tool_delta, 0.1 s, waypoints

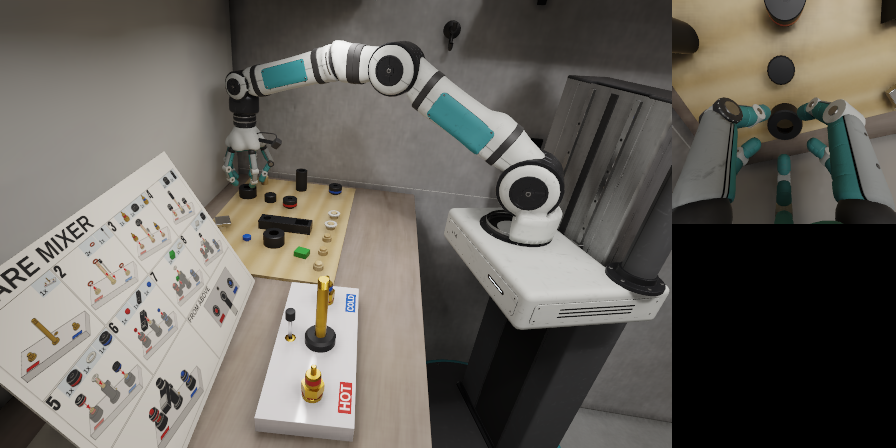R -222 438 1038, 0 100 -1, -98 0 -21, 62, tips 0 -39 147, 37 -12 147, 23 32 146, -23 31 147, -37 -12 146. Base. Camera 501, 3 48 88, 100 -7 0

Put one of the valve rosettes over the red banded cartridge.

R500500502500499500499t500501500i500500500m500500500r500500500l500500500 B500500500
